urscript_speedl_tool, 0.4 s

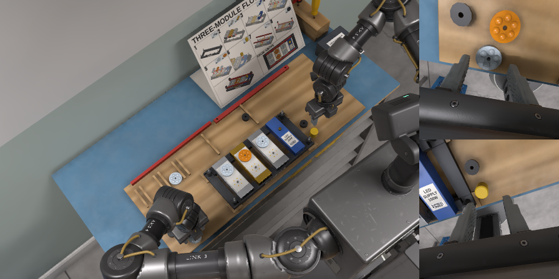R 248 1386 733, 0 100 0, 85 0 53, 41. L -175 1443 371, 0 100 0, 78 0 63, 57. Base. Camera 1499, -8 90 43, 100 9 0

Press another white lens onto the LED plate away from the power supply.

speedl(in_tool([0.000, 0.000, 0.000, 0.00, 0.00, 0.00]), a=5) # right
rq_move(160) # right
speedl(in_tool([-0.003, -0.001, 0.044, 0.00, 0.00, 0.00]), a=5) # left
rq_move(123) # left
set_base([0.000, 0.000, 0.000])
